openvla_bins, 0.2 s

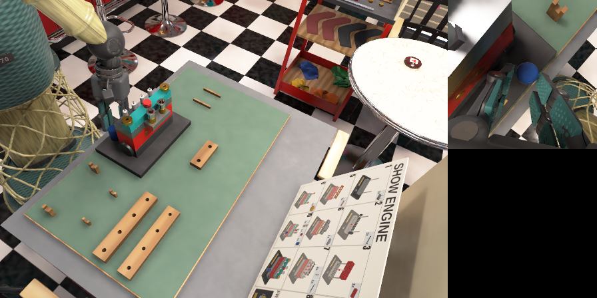R -304 -74 841, -12 78 62, -99 -15 -1, 34. Base. Camera 724, 10 -59 -80

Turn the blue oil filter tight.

122 129 127 135 83 68 77 128 128 128
